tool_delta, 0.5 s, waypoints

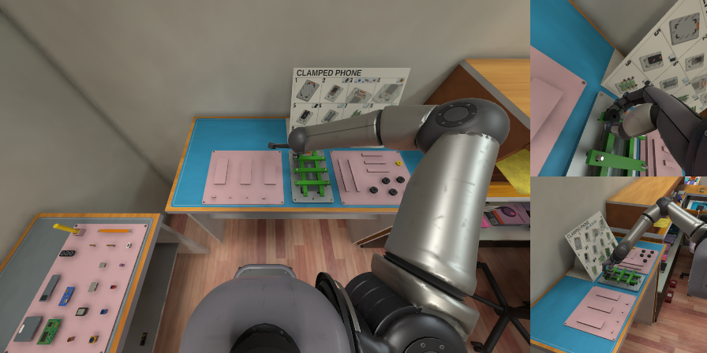R 120 544 424, 1 100 -4, 33 4 94, 18, tips 13 23 105, 20 54 105, 5 55 105, -8 36 47. Base. Head 0 59. Camera 602, 0 86 52, 100 0 0

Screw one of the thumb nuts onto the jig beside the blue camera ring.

R500499499496502453511t499494500i500506500m501506500r500500501 B500500500
